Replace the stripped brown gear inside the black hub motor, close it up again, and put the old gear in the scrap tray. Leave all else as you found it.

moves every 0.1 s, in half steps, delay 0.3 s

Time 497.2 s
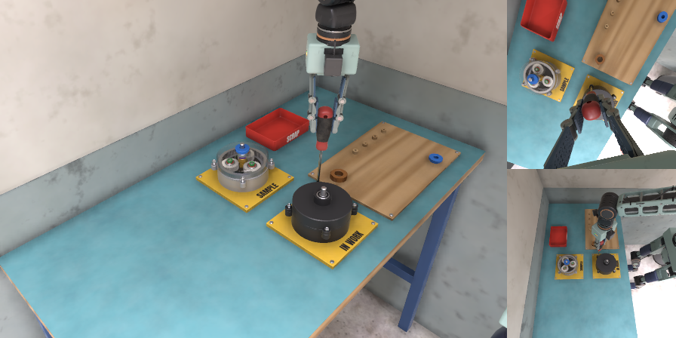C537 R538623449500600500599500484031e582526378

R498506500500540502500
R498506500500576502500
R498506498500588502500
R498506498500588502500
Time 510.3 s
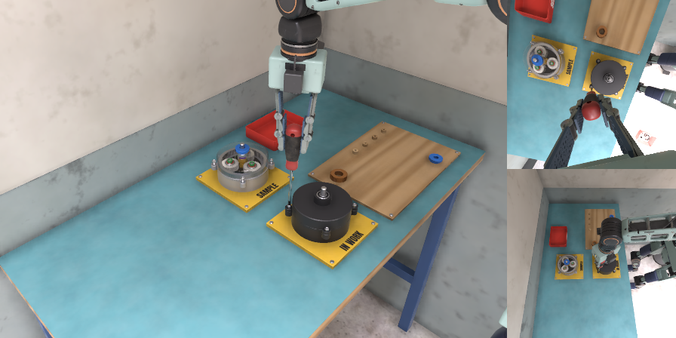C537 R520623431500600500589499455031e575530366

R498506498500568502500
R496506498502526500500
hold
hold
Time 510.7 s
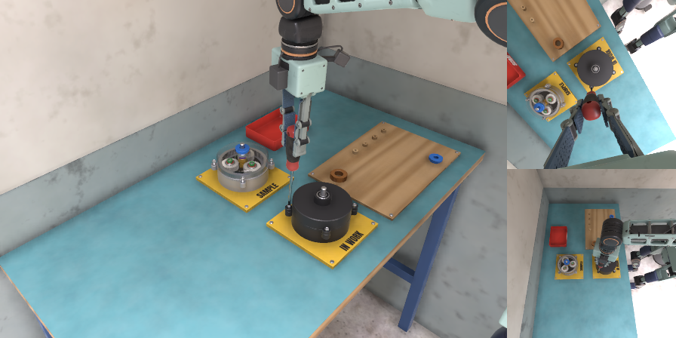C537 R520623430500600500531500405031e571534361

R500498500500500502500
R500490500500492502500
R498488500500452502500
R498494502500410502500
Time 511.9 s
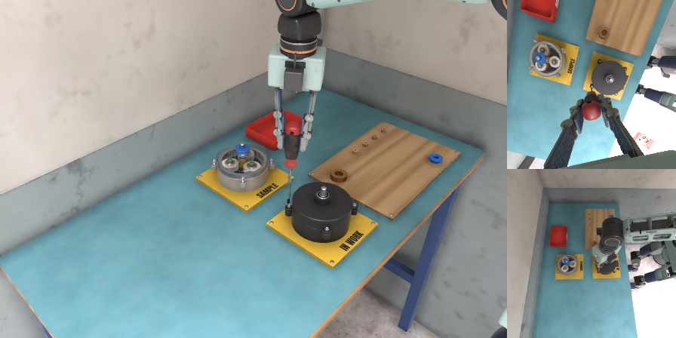C537 R519621430500600500600500500031e579527370

R498500500500386500500
R500500498500386500500
R500500498500388500500
R500500498500386500500
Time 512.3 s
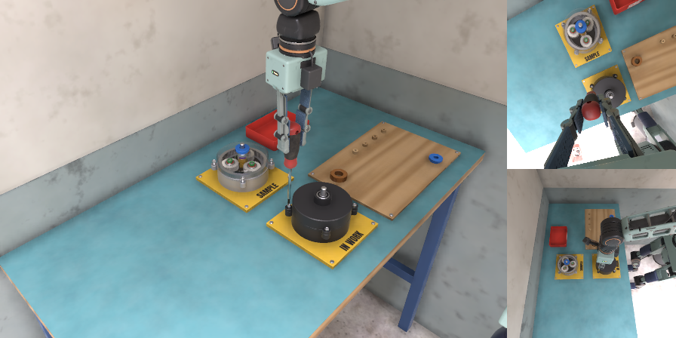C537 R519621430500600500565500576031e582525375

R500500498500384500500e512494514
R500498498500384502500
R500498496502386502500
R502500498502386500500
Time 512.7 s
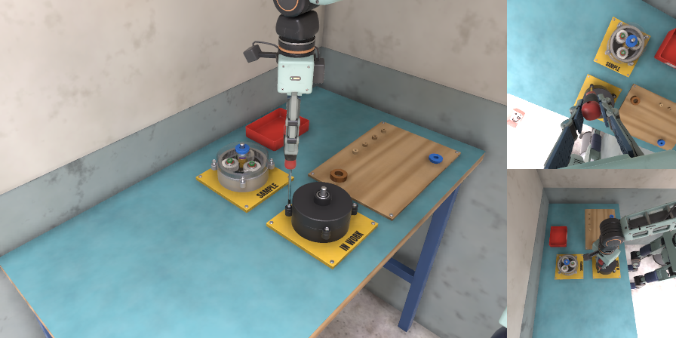C537 R519621430501600500486501599031e585524379

R502500498500388500500
R502500498500386500500
R502500500500386500500
R502500500500396500500e508500512
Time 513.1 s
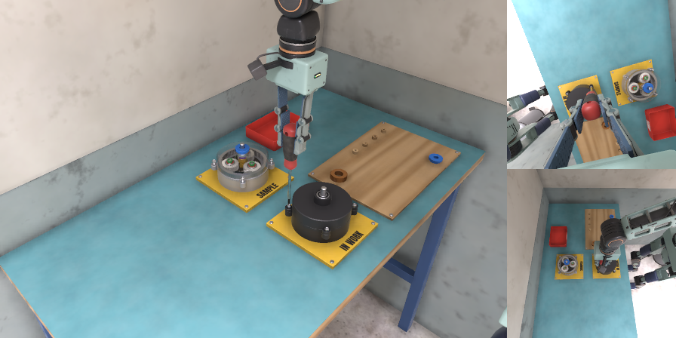C537 R519621429500600500416500554031e589522383

R500500500500434500500
R500500498500476500500
hold
R500504500
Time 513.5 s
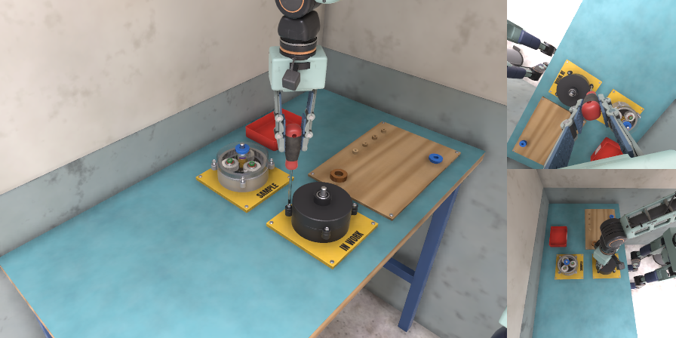C537 R519621429500600500402500478031e591522386

R500508500
R500512500500508500500
R500508500500546500500
R498506500500590500500
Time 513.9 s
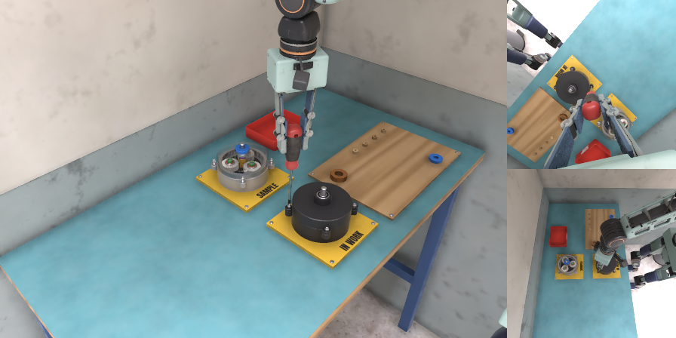C537 R519622429500600500403500474031e590522386

R498506500500612500500
R498506500500616500500
R498506502500616500500
R498506502498616500500e482506476
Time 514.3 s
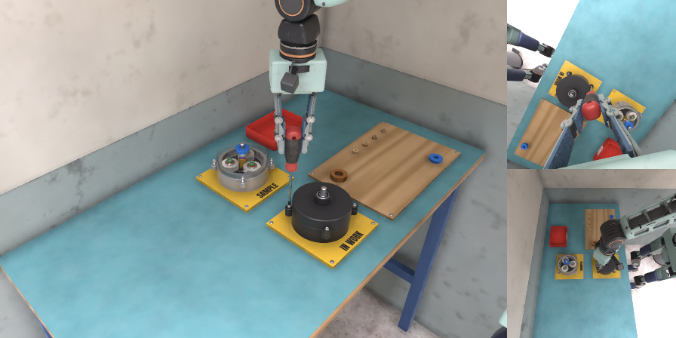C537 R519623429500600500402500517031e589523384

R498506502498616500500
R498504500500616500500
R498504500500616500500
R500506502500616500500
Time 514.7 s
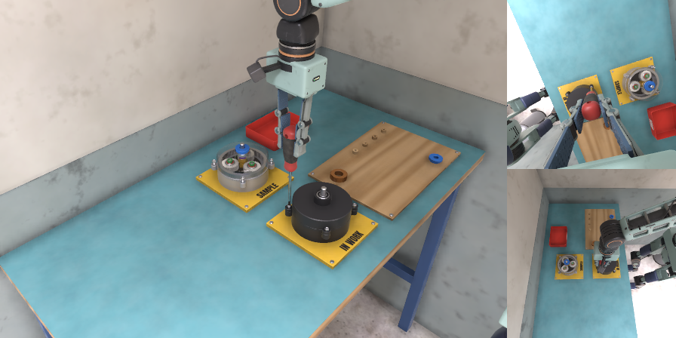C537 R519623430500600499449501586031e585524380

R500506502498618500500
R500504500498618500500e482510474
R500506500500616500500
R500506498500616500500
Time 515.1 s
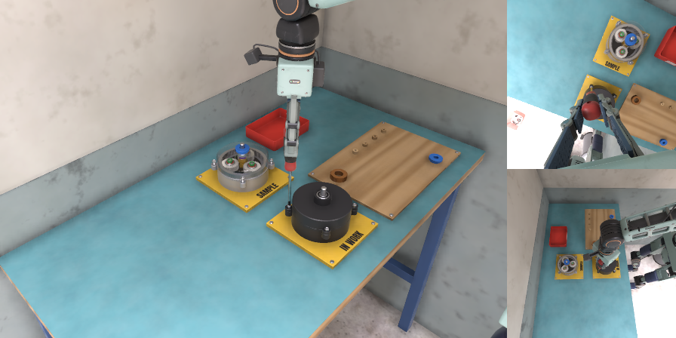C537 R519623430500600500531500595031e583525376

R500506500500616502500
R500506500498616502500
R500506498500616500500e480516472
R498506498500614500500
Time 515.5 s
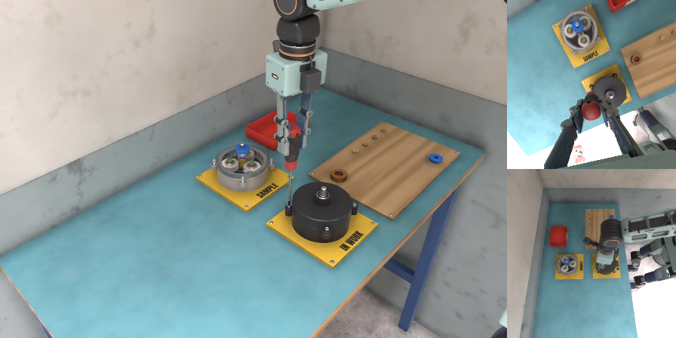C537 R519623430500600500592500538031e579527371

R500506496500616500500
R500506498500616502500e478518468
R498506498500616502500
R496506496500606500500
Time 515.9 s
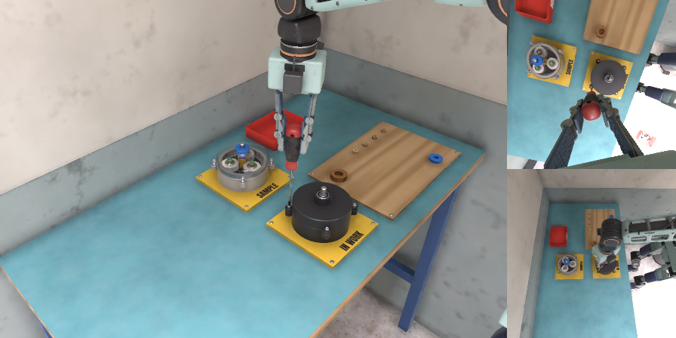C537 R520623430501600500589499455031e575530366

R496506498500568500500
R498504498500526502500
R498504500500506502500
hold
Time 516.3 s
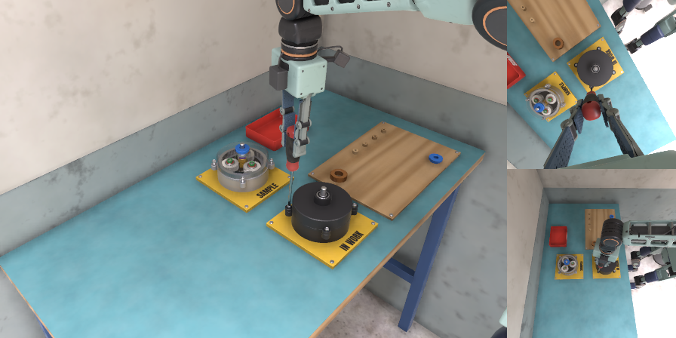C537 R520623430501600500532500405031e571534361

R498504500
hold
R498496500
R498490500500492502500
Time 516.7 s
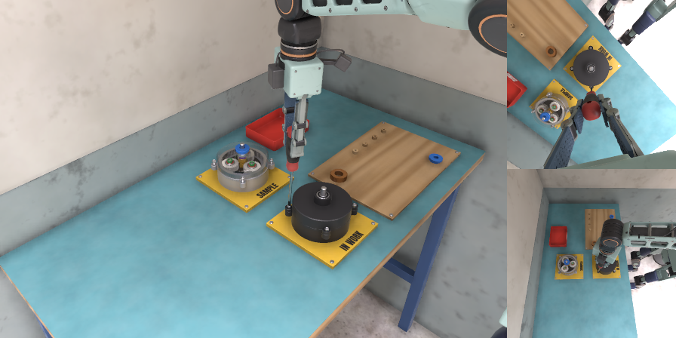C537 R520623430501600500526500404031e571534361

R498490500500452502500
R502494502502410502500e518482516
R500498502502392500500
R500500502500386500500
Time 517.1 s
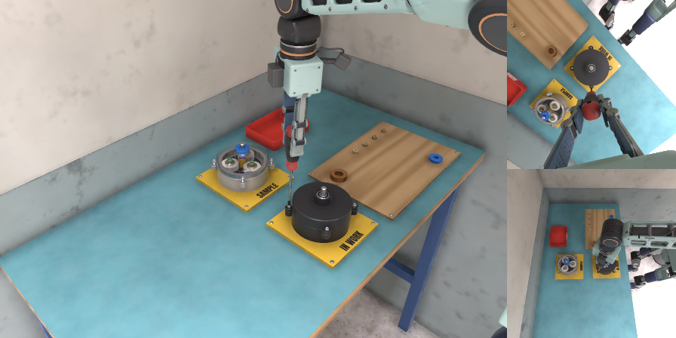C537 R519622430500600500533500406031e572533362

R498500502500386500500
R498500502500388500500
R498498500500386500500
R498498500500386500500e514490520
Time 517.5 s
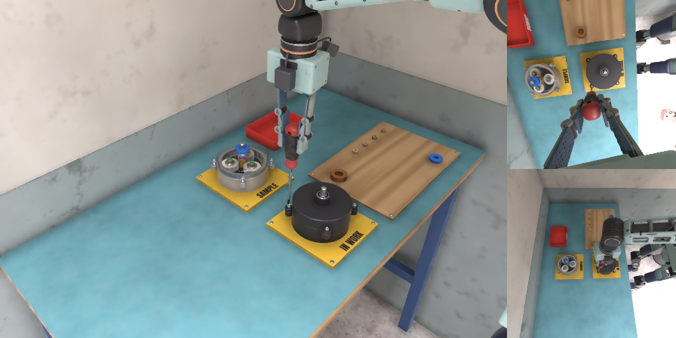C537 R520621430500600500591500459031e577529367

R498498500500386502500
R498500498502388500500
R498500500502388500500
R498500498500386500500
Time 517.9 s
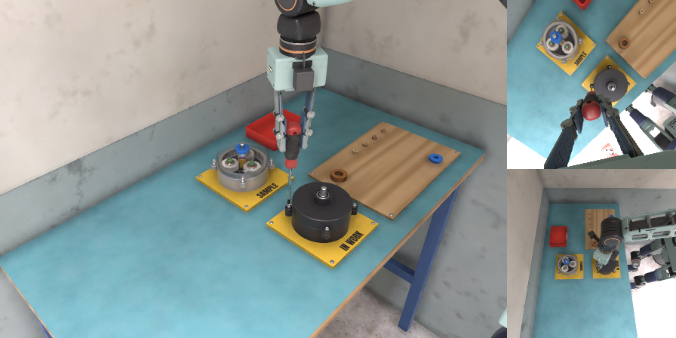C537 R519621430500600499591500542031e580526372

R498498498500386500500
R500498498500386500500e512494516
R500500498500386500500
R500500496500388500500
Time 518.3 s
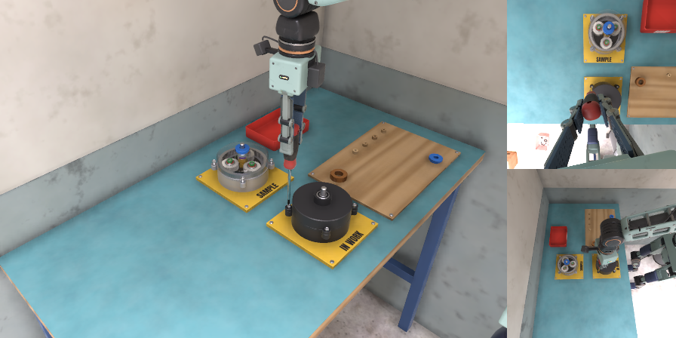C537 R519621430500600500528500596031e584524377

R502500498502386500500
R502500498502386500500
R502500498500386500500
R502500498500384500500e512496514
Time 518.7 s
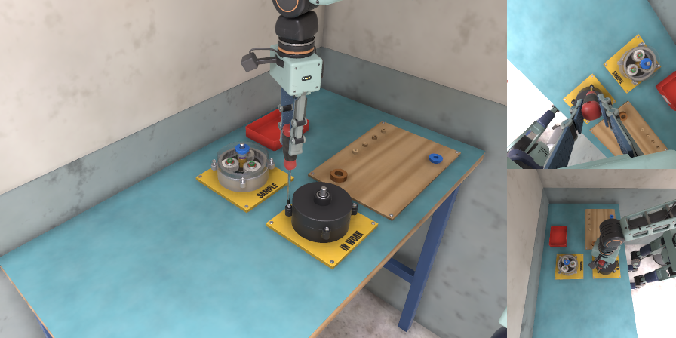C537 R519621430500600500446500584031e587523381

R504498500500386500500
R502498498500392500500
R502500500500434500500
R500502500500476500500
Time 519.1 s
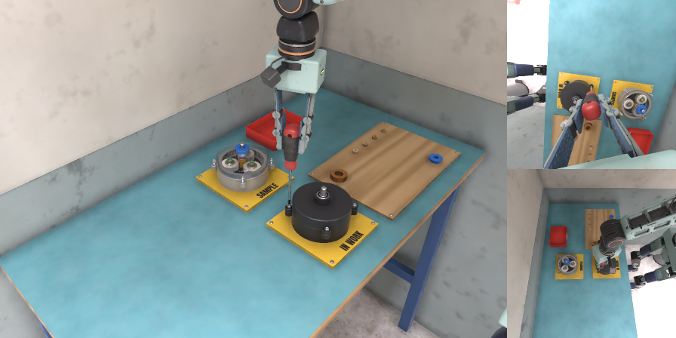C537 R519621429500600500401500514031e590522385

R500502500
R500504500
R500508500500500500500
R500510500500508500500
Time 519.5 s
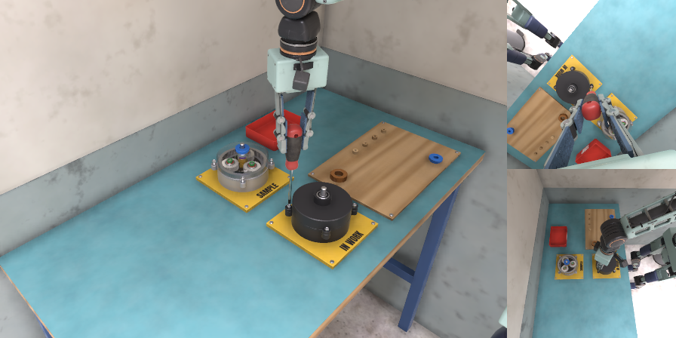C537 R519621429500600500404500474031e591522386

R500508500500548500500
R498504500500590500500
R498504500500610500500e484504478
R498504500500616500500
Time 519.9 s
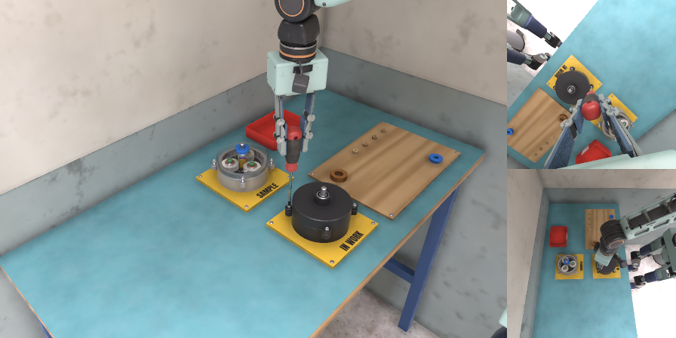C537 R519623429500600500402500480031e590522386

R498504500500616500500
R498504502498614500500
R498504502498616500500
R498504500500618500500e482508476
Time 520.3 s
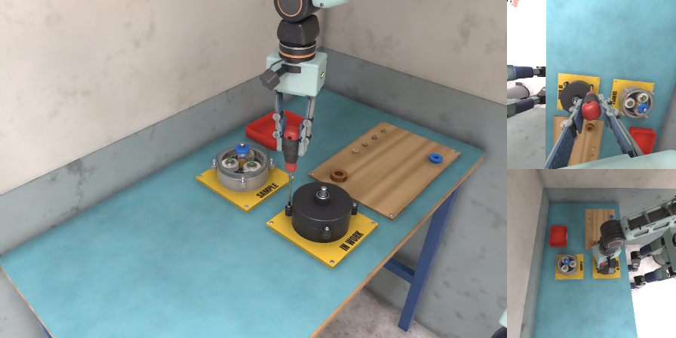C537 R519623429500600500418500557031e587523382

R498504500500616500500
R498504502500616500500
R498504502498616502500e482510476
R500504502500616502500
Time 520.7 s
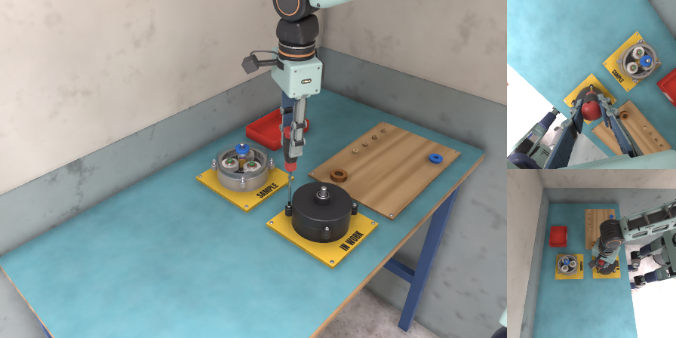C537 R519623430500600500489500599031e584524378

R500504500500618500500
R500504500500616500500
R500504500500616502500
R500506498500614502500e482512472
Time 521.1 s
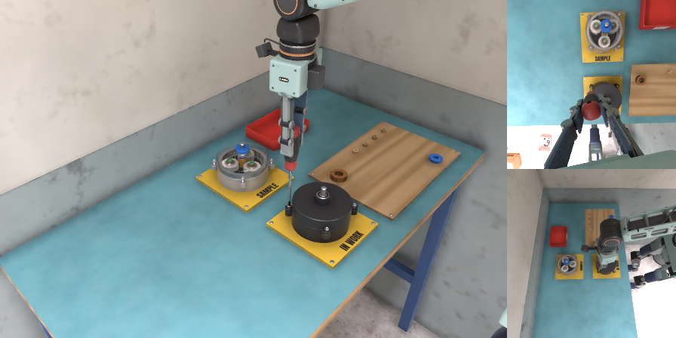C537 R519623430500600500568500573031e580526373

R500506498500616500500
R498506498500616500500
R498506498500616500500
R500506498500614502500e480520470
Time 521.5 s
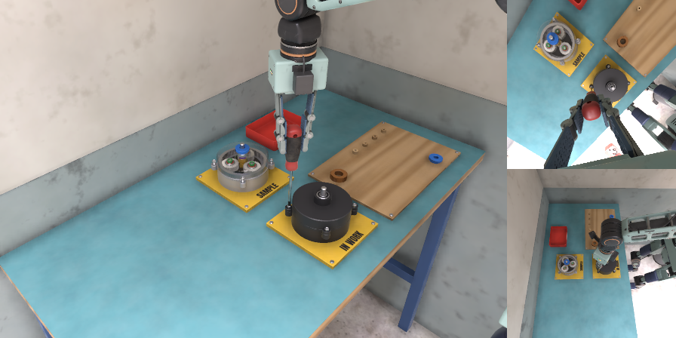C537 R520623431500600500600500496031e577529368

R498506498500616502500
R498504496500608500500
R496504498500570500500
R498504498
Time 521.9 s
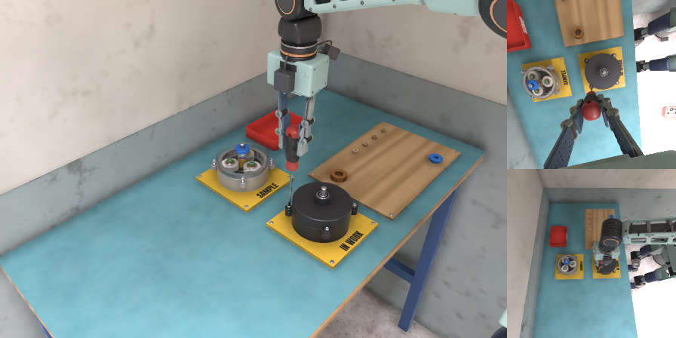C537 R520623430500600500563500422031e572533363

hold
hold
R498496500
R498490500500494502500
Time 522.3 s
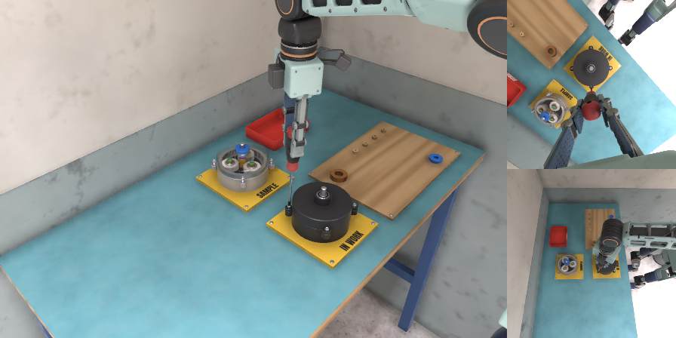C537 R520623430500600500527500404031e571535361

R498490500500454502500
R500494502502410500500e516482516
R500498504502390500500
R500500502500386500500
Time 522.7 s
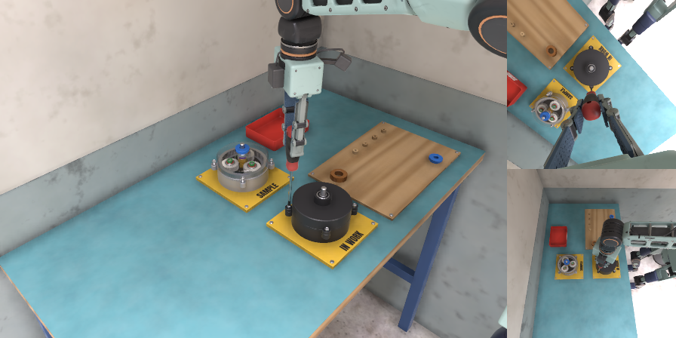C537 R520622430500600500533500405031e572533362

R500500502500388500500
R498498502500386500500e516486524
R498498500500384500500
R498500500500386500500
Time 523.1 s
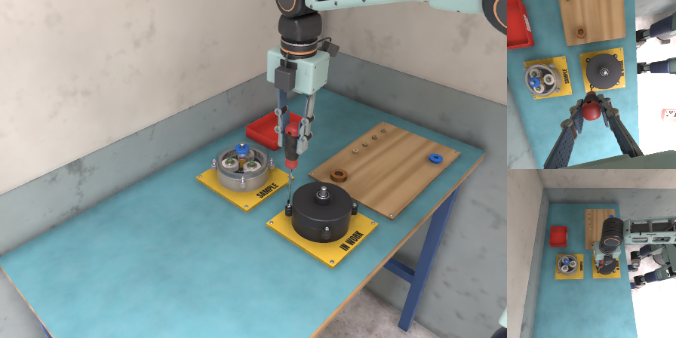C537 R520622430500600500591500458031e577529367

R498500500500386500500
R498500500500386502500
R496498498500384502500e514492518
R498498498502386500500
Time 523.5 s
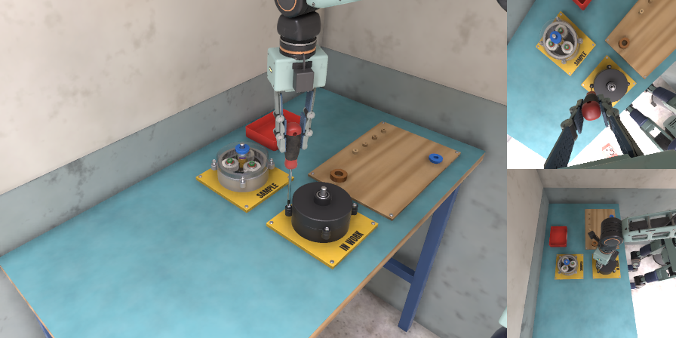C537 R519622431500600500591500541031e580526372

R498500496502388500500
R500500498500386500500
R502500500500384500500
R500500498502388500500
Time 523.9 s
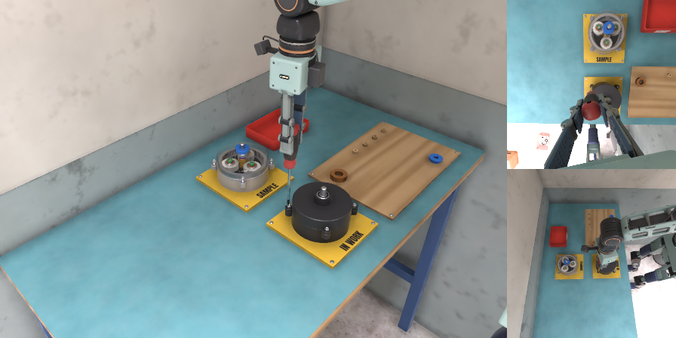C537 R519622430500600500528500596031e583525376

R500498496502386500500
R502498496500386500500e510496514
R502500498500386500500
R502500498500386500500
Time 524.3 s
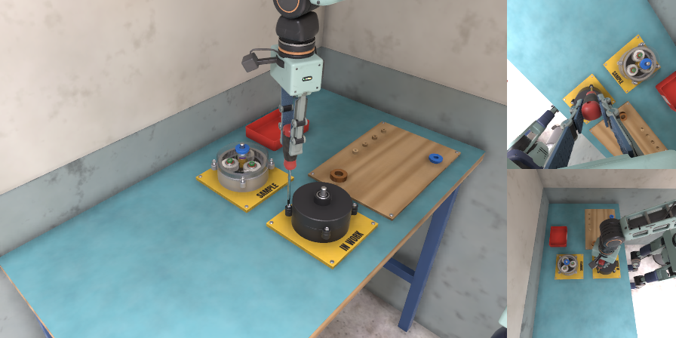C537 R519622430500600500446500584031e587523381

R502500500502386500500
R502500500500392500500
R502500500500434500500
hold
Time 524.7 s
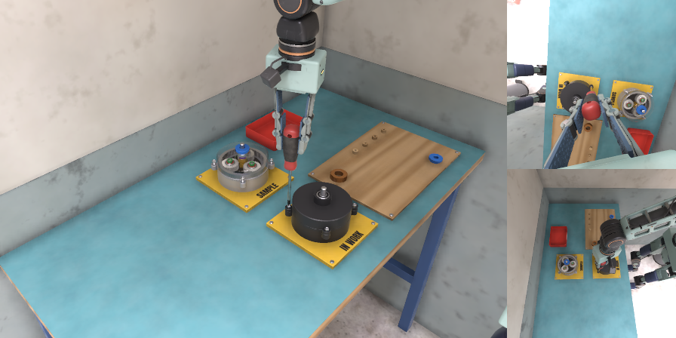C537 R519622429500600500401500514031e590522385

R500502498500496500500
R500504498
R500508500
R500510500500508500500
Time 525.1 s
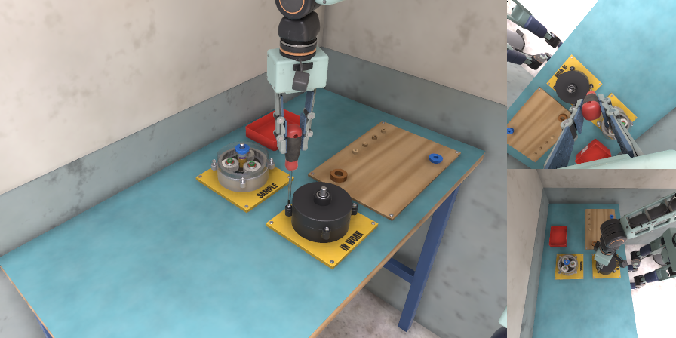C537 R519622429500600500403500474031e591522386

R500508500500548500500
R498504500500590500500e486504480
R498506500498610500500
R498504500500614500500
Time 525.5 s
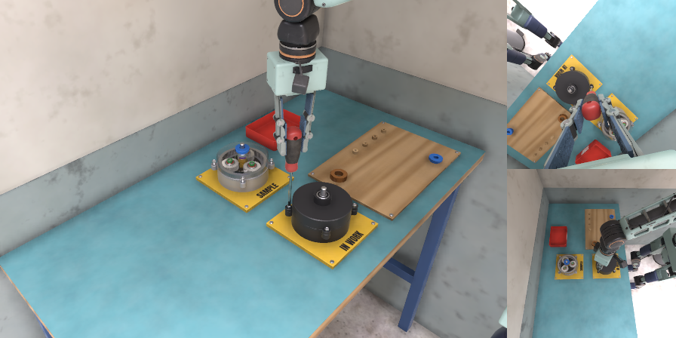C537 R519623429500600500402500480031e590522386

R498504500500616500500
R498506502498618500500
R498504502498618500500e482508478
R498504502500616500500
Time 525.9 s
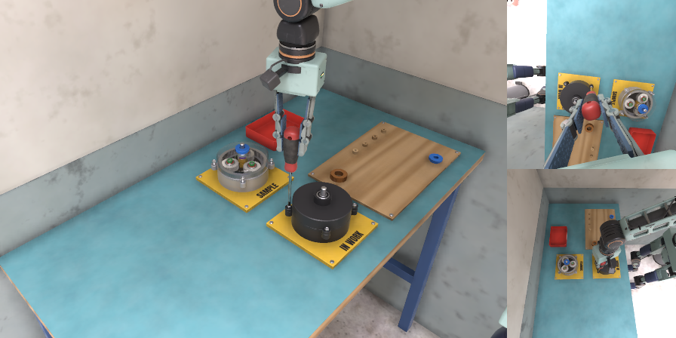C537 R519623429500600500417500556031e587523382

R498504500500616500500
R498504502500616500500
R500504502498616502500e482508476
R500504502500618502500
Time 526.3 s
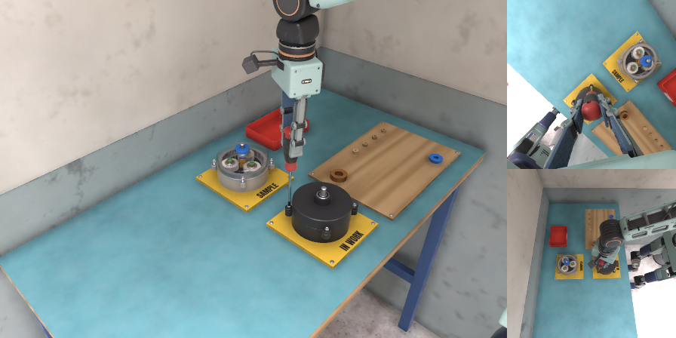C537 R519623430501600500489500599031e584525378

R498504500500616500500
R498506500500614500500
R500506500500614502500
R500506498500616502500e482512470
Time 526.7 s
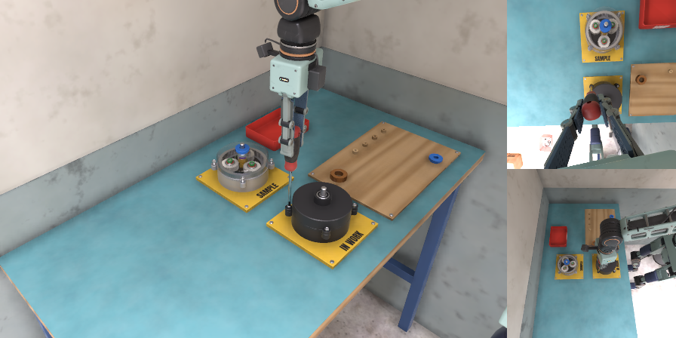C537 R519623430500600500568500573031e580527373

R500506498500618500500
R498506498500616500500
R500506498500616500500
R500506498500614502500
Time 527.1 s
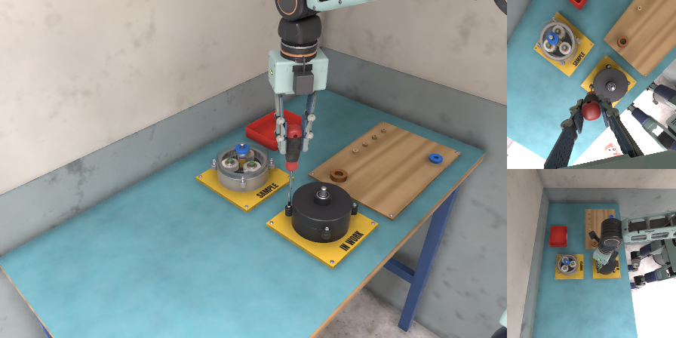C537 R520623431500600499600500496031e576529368

R498506496500616502500e478524468
R496506496500608500500
R496504498500570500500
hold
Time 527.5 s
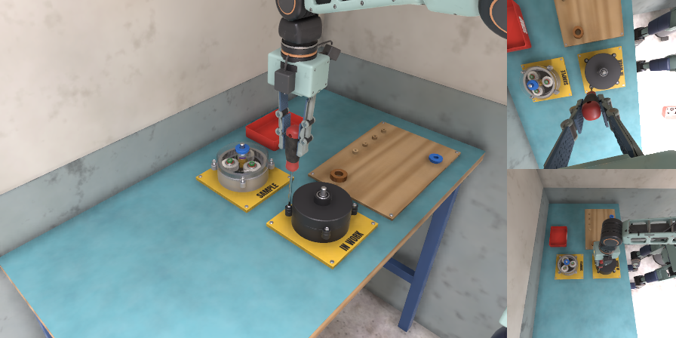C537 R520623430500600500563500423031e572533362

hold
hold
R498496500
R498490500500494502500
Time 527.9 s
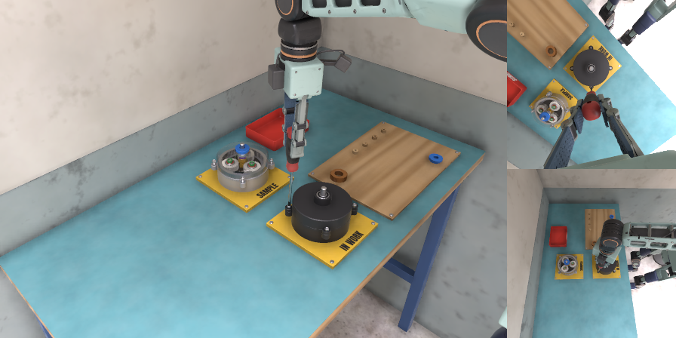C537 R520623430500600500527500404031e570535360

R498490500500454502500
R500494502502410500500
R500498504502388500500
R498500502500386500500e518482524
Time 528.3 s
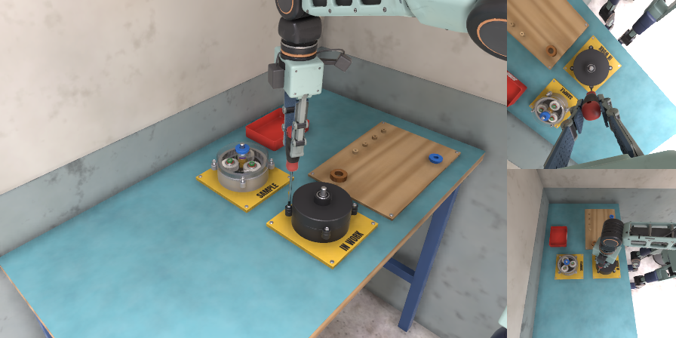C537 R520622430500600500532500405031e572534361

R498500502500388500500
R498500500500388500500
R498498500500386500500
R498498500500384500500e516488522
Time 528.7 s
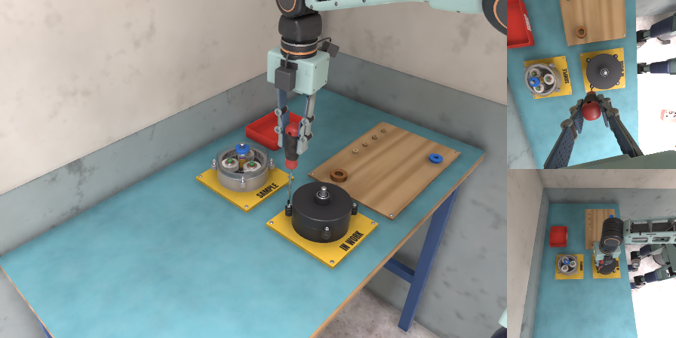C537 R520622430500600500591500459031e576529366

R498498500500386500500
R498500500500386500500
R498500500502386502500
R498500498500388502500
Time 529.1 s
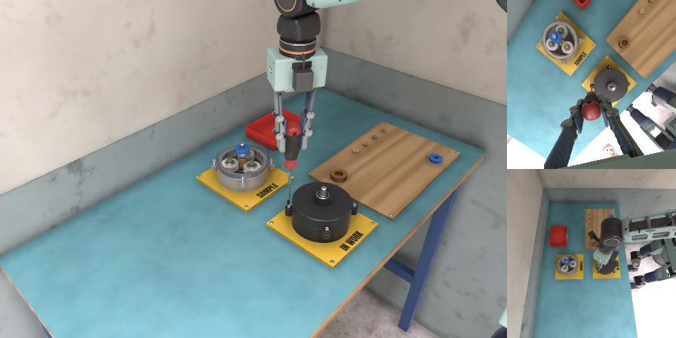C537 R519622430500600500591500542031e580527372

R500498496500384500500e512494516
R500498498502386500500
R500500496502384500500
R500500498502386500500
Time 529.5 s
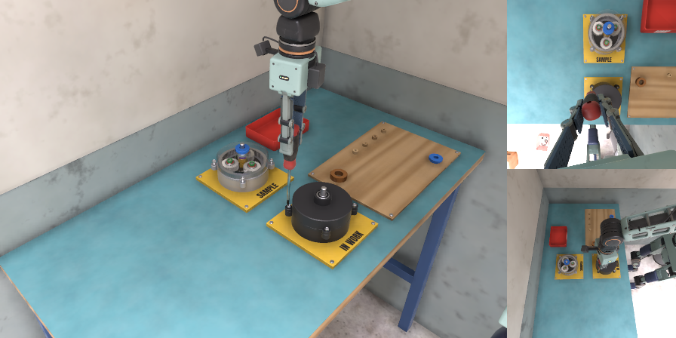C537 R519622430500600499529501596031e583525377

R500500498500388500500
R502500498500388500500
R502498498500384500500
R504498498500384500500e510496514
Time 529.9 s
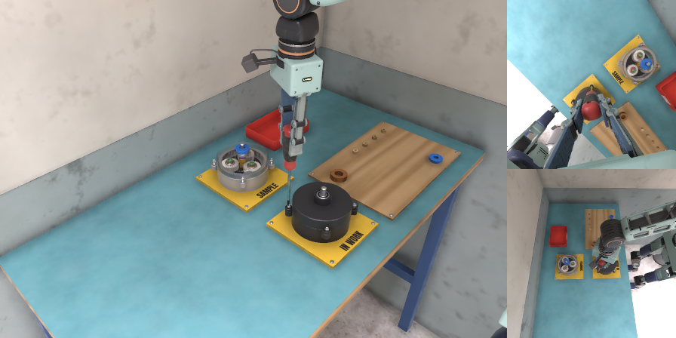C537 R518622430500600500446500584031e586523381

R504500498502386500500
R502500498502394500500
R502500500500434500500
hold
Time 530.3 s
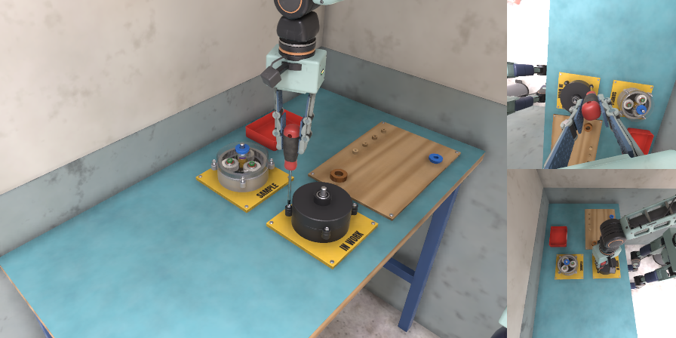C537 R519622429500600500401500514031e589522384

R500502500500496500500
R500504500
R500508500
R500510500500508500500
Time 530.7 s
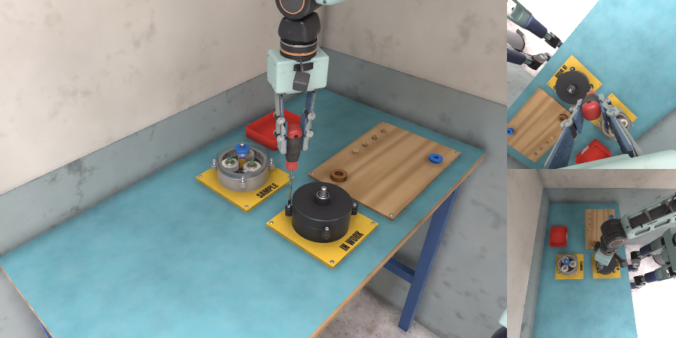C537 R519622429500600500403500474031e590522386

R498508500500548500500
R498506500498590500500
R496506500498610500500
R496506500500616500500e482506478
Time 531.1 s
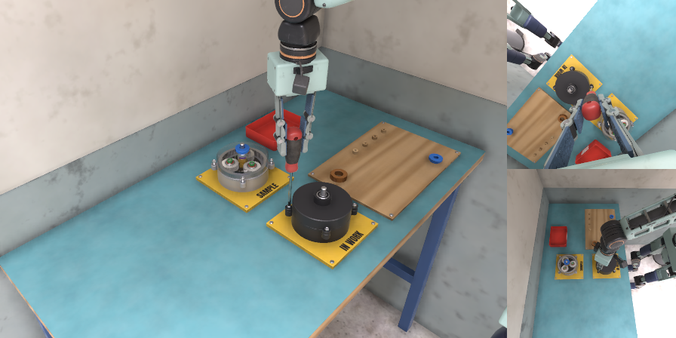C537 R519623429500600500402500479031e589522385

R496506500500616500500
R498506500500616500500
R498506502498614502500
R498506502498614502500e484508478
